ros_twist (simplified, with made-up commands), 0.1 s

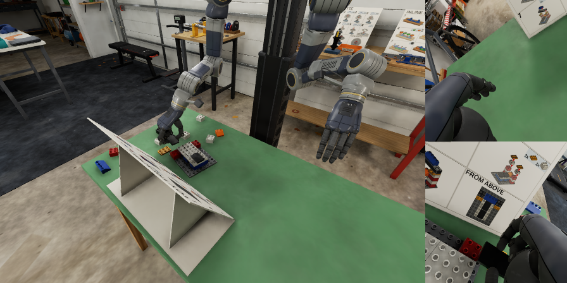R 492 -117 57, 4 5 -100, 98 -20 2, 16, tips 18 25 107, 17 67 108, 7 45 62, -10 42 56, -22 42 51. L 288 371 164, 0 0 -100, -99 -11 0, 96, tips 15 12 123, 21 -106 124, 4 -106 125, -13 -107 122, -28 -104 102. Base. Camera 855 416 563, -58 -51 -63, -65 76 -2

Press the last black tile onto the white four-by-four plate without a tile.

right_twist: {linear: {x: -0.049, y: 0.202, z: -0.030}, angular: {x: 0.02, y: -0.06, z: 0.12}}
right_gripper: {position: 0.001}
right_thumb: {thumb_x: 0.000, thumb_y: 0.000, thumb_z: 0.000}
right_index: {index_x: 0.000, index_y: 0.000, index_z: 0.000}
right_middle: {middle_x: 0.000, middle_y: 0.000, middle_z: 0.000}
right_ring: {ring_x: 0.000, ring_y: 0.000, ring_z: 0.000}
right_little: {little_x: 0.000, little_y: 0.000, little_z: 0.000}
left_twist: {linear: {x: 0.000, y: 0.000, z: 0.000}, angular: {x: 0.00, y: 0.00, z: 0.00}}
left_gripper: {position: 0.096}
left_thumb: {thumb_x: 0.000, thumb_y: 0.000, thumb_z: 0.000}
left_index: {index_x: 0.000, index_y: 0.000, index_z: 0.000}
left_middle: {middle_x: 0.000, middle_y: 0.000, middle_z: 0.000}
left_ring: {ring_x: 0.000, ring_y: 0.000, ring_z: 0.000}
left_little: {little_x: 0.000, little_y: 0.000, little_z: 0.000}
cmd_vel: {linear: {x: 0.000, y: 0.000}, angular: {z: 0.00}}
